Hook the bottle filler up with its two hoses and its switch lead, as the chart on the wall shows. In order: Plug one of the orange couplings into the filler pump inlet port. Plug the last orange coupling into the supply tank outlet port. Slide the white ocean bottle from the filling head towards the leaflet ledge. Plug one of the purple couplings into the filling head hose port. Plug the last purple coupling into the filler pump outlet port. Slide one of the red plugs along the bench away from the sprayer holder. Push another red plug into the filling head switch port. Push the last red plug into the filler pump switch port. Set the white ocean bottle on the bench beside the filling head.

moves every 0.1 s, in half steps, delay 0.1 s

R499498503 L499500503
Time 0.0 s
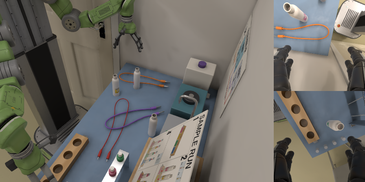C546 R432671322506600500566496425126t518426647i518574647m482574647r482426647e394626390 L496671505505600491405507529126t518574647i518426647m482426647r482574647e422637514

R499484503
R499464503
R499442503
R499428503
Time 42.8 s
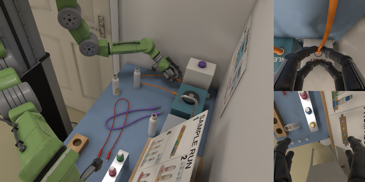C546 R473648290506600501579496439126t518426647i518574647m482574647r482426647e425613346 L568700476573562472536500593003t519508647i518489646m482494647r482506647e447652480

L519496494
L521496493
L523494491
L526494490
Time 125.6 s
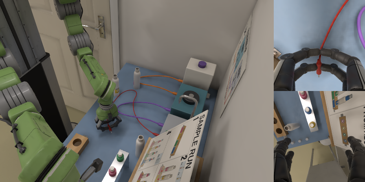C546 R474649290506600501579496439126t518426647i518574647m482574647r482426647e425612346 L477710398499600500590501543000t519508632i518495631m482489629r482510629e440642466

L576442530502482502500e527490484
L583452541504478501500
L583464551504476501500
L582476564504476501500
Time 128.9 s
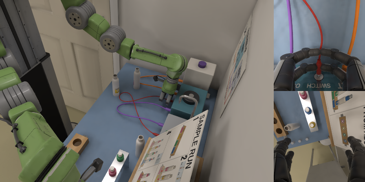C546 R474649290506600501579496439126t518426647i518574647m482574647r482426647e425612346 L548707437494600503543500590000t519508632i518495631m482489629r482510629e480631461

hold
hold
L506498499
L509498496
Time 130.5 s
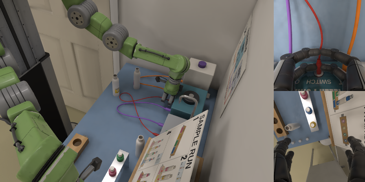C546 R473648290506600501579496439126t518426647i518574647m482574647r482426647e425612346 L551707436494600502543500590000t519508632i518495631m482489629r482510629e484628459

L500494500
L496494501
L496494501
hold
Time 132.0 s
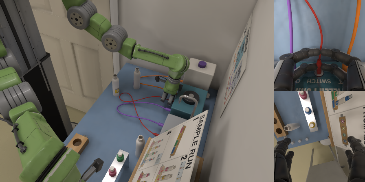C546 R474649290506600501579496439126t518426647i518574647m482574647r482426647e425612346 L550706436495600502542501591000t519509630i518494630m482489630r482511630e481630460

Lt500507501m500492501r500508501
Lt500502501i500496501m500497501r500503501
hold
L498488502t500499500i500501500m500501500r500499500
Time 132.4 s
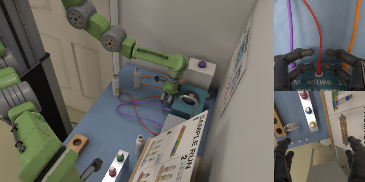C546 R473648290506600501579496439126t518426647i518574647m482574647r482426647e425612346 L550706436495600502543500590022t519519630i518481631m482481631r482519631e481630461

L495470503
L493450504
L491438504
L493430504
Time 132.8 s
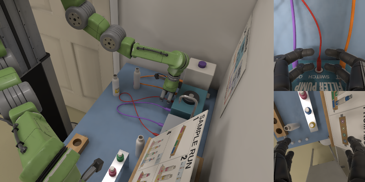C546 R474649290506600501579496439126t518426647i518574647m482574647r482426647e425612346 L549701436495600502543500590020t519518630i518482631m482482631r482519631e479630461

L495430503
L497434503
L497442503
L497454503
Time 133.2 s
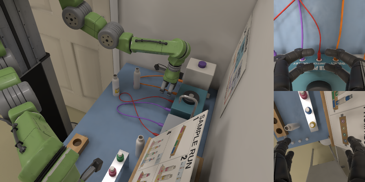C546 R474649290506600501579496439126t518426647i518574647m482574647r482426647e425612346 L548687437496600502543500590020t519518630i518482631m482482631r482519631e478626462

L497464503
L497476503
hold
hold
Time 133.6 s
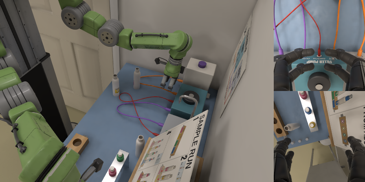C546 R474649290506600501579496439126t518426647i518574647m482574647r482426647e425612346 L548679437495600502543500590020t519518630i518482631m482482631r482519631e478623462

hold
hold
Lt500506506i500494506m500494506r500506506
Lt500522515i500477515m500477515r500523515
Lt500541517i500457517m500457517r500543517
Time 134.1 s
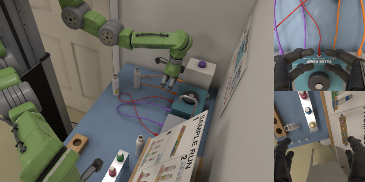C546 R474649290506600501579496439126t518426647i518574647m482574647r482426647e425612346 L548679437495600502543500590022t519519632i518481632m482481632r482520632e478623462

Lt500546509i500452509m500452509r500547509
Lt500533502m500467501r500533501
Lt500517498i500483498m500484498r500517498
Lr500506499
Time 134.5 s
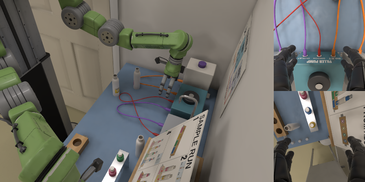C546 R474649290506600501579496439126t518426647i518574647m482574647r482426647e425612346 L548679437495600502543500590120t519568648i518432648m482431648r482568648e478623462

Lm500498499
L496498501t500495500i500503500m500502500r500497500
L482492500497500497500t500489500i500509500m500508500r500491500
L468486495496500493500t500488500i500511500m500511500r500489500
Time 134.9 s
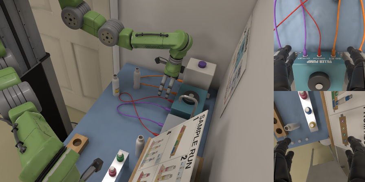C546 R474649290506600501579496439126t518426647i518574647m482574647r482426647e425612346 L548679437495600502543500590126t519570647i518428647m482428647r482572647e478623462

L458488485495502487500t500491499i500510499m500511499r500490499
L455492473492504483500t500494499i500510499m500510499r500490499
L454500461489504480500t500495500i500511500m500511500r500489500
L455504455487504476500t500495500i500512500m500512500r500488500
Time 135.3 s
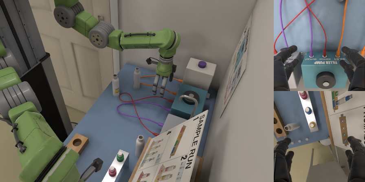C546 R474648290506600501579496439126t518426647i518574647m482574647r482426647e425612346 L539677433505600497544500590100t519558646i518442646m482442646r482558647e467628464

L456508450487504476500t500495500i500512500m500512500r500488500
L458508448487506476500t500493500i500512500m500512500r500488500
L457510446487506476500t500492500i500512500m500512500r500488500
L455510444487506476500t500492500i500505500m500505500r500495500
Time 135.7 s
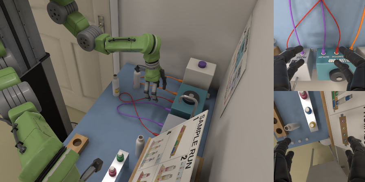C546 R474649290506600501579496439126t518426647i518574647m482574647r482426647e425612346 L531678421522597488547500588079t519551646i518456647m482456647r482544647e453634466

L453510443487508476500t500491500i500505500m500505500r500495500
L452508441487508476500t500491500i500504500m500503500r500496500
L450508439487508476500t500496500i500501500m500501500r500499500
L450506439485510477500t500493500i500515498m500516498r500485498
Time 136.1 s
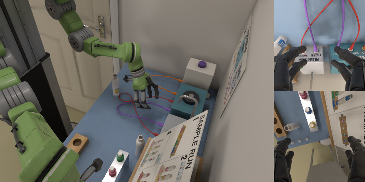C546 R474649290506600501579496439126t518426647i518574647m482574647r482426647e425612346 L522680408537590478552500586061t519540646i518463647m482462647r482537647e442639471

L450504441485510477500t500498500i500501500m500502500r500499500
L451502443485510477500t500493499i500508499m500508499r500492499
L451502445483508477500t500499500i500494501m500494501r500506501
L453500447481508478500
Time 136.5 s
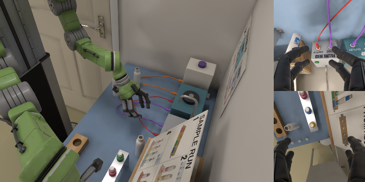C546 R474649290506600501579496439126t518426647i518574647m482574647r482426647e425612346 L512681395550580466557499582049t519535646i518469646m482469646r482531646e434642476

L456502448483508479500
L460502447483508479500i500498500r500502500
L466506450483506479500t500501500
L474510455484506481500
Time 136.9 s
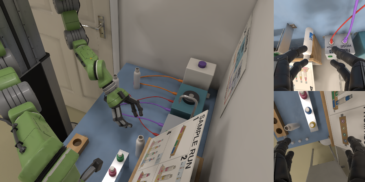C546 R474649290506600501579496439126t518426647i518574647m482574647r482426647e425612346 L503681384559567455561500579055t519535646i518464647m482465647r482536647e432644481

L483514459487504487500
L492516463490504490500
L501518475494502493500
L505516487
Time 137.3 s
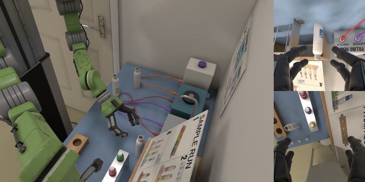C546 R474649290506600501579496439126t518426647i518574647m482574647r482426647e425612346 L501684375564557448563500578056t519536646i518464647m482465647r482536647e432646480

L505508495
hold
hold
L498498502
L502502500
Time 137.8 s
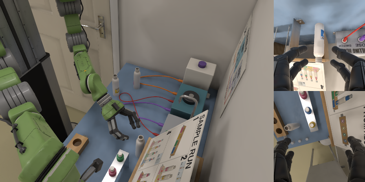C546 R474649290506600501579496439126t518426647i518574647m482574647r482426647e425612346 L502686373564556448563500578056t519536646i518464647m482465647r482536647e433647478

L516514488
L532526477500500498500
L539532471
L536532469
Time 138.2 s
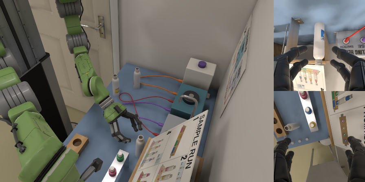C546 R473648290506600501579496439126t518426647i518574647m482574647r482426647e425612346 L505688371564556448563500578056t519536646i518464647m482465647r482536647e435647474

L530526477
L518516488498502500500
L507506496
hold
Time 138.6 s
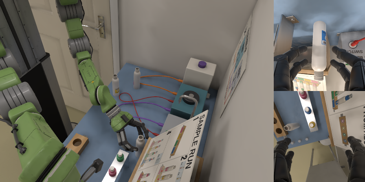C546 R474649290506600501579496439126t518426647i518574647m482574647r482426647e425612346 L512694365564556447563500577056t519536646i518464647m482465647r482536647e438647467

L498498502
Lt500497500i500503500m500503500r500497500
Lt500495500i500505500m500505500r500495500
Li500505500m500505500r500495500
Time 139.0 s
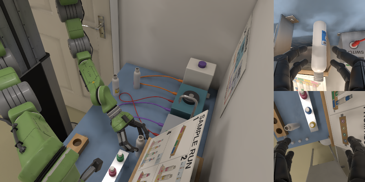C546 R474649290506600501579496439126t518426647i518574647m482574647r482426647e425612346 L512694365564556447564500577055t519536646i518465647m482465647r482536647e438647467

Lt500495500i500505500m500506500r500495500
Lt500495500i500505500m500506500r500495500
Lt500495500i500505500m500506500r500495500
Lt500495500i500505500m500506500r500495500
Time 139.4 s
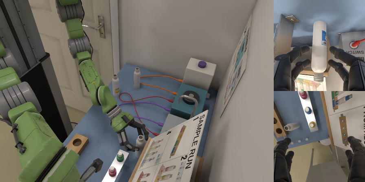C546 R474649290506600501579496439126t518426647i518574647m482574647r482426647e425612346 L512694365564556447564500577043t519529646i518470647m482471647r482530647e438647467

Lt500495500i500505500m500506500r500495500
Lt500495500i500505500m500506500r500495500
Lt500495500i500505500m500506500r500495500
Lt500495500i500505500m500501500r500494500
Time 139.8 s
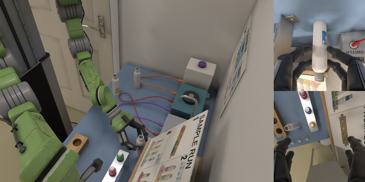C546 R474649290506600501579496439126t518426647i518574647m482574647r482426647e425612346 L512694365564556447564500577031t519523646i518476647m482478647r482524647e438647467

Lt500501500i500505500m500501499r500499500
Lt500497499i500504499m500507498r500495499
Lt500492497i500512496m500516495r500488496
Lt500486495i500518493m500522492r500480492
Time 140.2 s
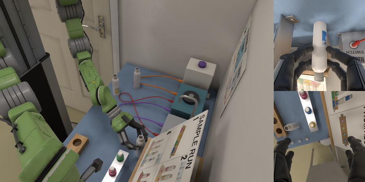C546 R474649290506600501579496439126t518426647i518574647m482574647r482426647e425612346 L512694365564556447564500577027t519522647i518479647m482478647r482523647e438647467

Lt500485494i500519492m500522491r500478491
Lt500486495
Lm500521492
hold
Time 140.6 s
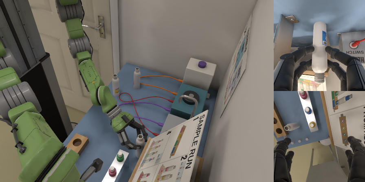C546 R474649290506600501579496439126t518426647i518574647m482574647r482426647e425612346 L512694365564556447564500577023t519520646i518481646m482481646r482521646e438647467

hold
L501488504
L501474506
L502458510
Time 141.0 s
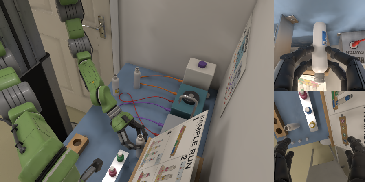C546 R474649290506600501579496439126t518426647i518574647m482574647r482426647e425612346 L512694365564556447564500577022t519519646i518481646m482482646r482520646e438647467

L503448516
L510438526
L516434537
L523442550
